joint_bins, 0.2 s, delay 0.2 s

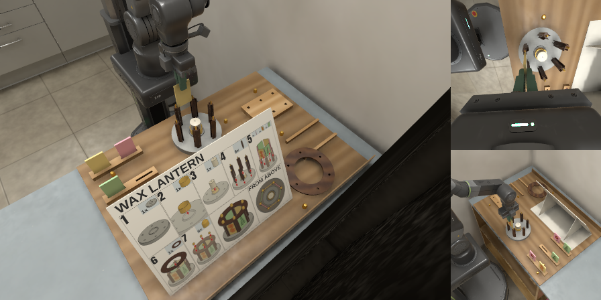R joints 0 11 108 0 60 -90, 383 -63 200, 0 0 -100, 100 0 0, 4. Torso joints 462. Base. Camera 944 -339 760, -44 35 -83, 61 79 1

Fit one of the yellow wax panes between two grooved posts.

128 138 135 128 111 128 0 128 128 128 128
